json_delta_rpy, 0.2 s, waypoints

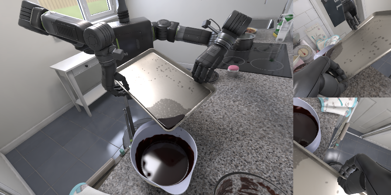R 445 -71 220, -29 55 -78, 32 -71 -62, 0, tips 16 44 122, 20 61 125, 5 56 125, -13 55 122, -28 57 109. L 470 225 217, -17 -16 -97, -47 88 -6, 3, tips 15 -37 123, 20 -55 124, 4 -56 124, -13 -56 121, -28 -57 109. Camera 951 -54 543, -79 9 -61, 21 97 -13

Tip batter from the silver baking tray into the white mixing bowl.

{"right": {"position": {"x": -0.2, "y": 45.6, "z": -4.3}, "rotation": {"roll": -0.5, "pitch": -4.2, "yaw": 2.5}, "thumb": {"thumb_x": 0.2, "thumb_y": 20.7, "thumb_z": -10.5}, "index": {"index_x": 0.0, "index_y": -16.3, "index_z": -6.3}, "middle": {"middle_x": 0.2, "middle_y": -10.0, "middle_z": -4.2}, "ring": {"ring_x": 0.7, "ring_y": -4.1, "ring_z": -1.3}, "little": {"little_x": -0.2, "little_y": -0.4, "little_z": -0.1}}, "left": {"position": {"x": -14.9, "y": 44.3, "z": -5.4}, "rotation": {"roll": -0.2, "pitch": -3.1, "yaw": 3.0}, "grip": 0.00, "thumb": {"thumb_x": 4.5, "thumb_y": -28.1, "thumb_z": -13.9}, "index": {"index_x": 0.5, "index_y": 12.1, "index_z": -5.6}, "middle": {"middle_x": 0.2, "middle_y": 3.9, "middle_z": -1.6}, "ring": {"ring_x": 0.4, "ring_y": 3.3, "ring_z": -1.2}, "little": {"little_x": 0.1, "little_y": -0.2, "little_z": 0.0}}}
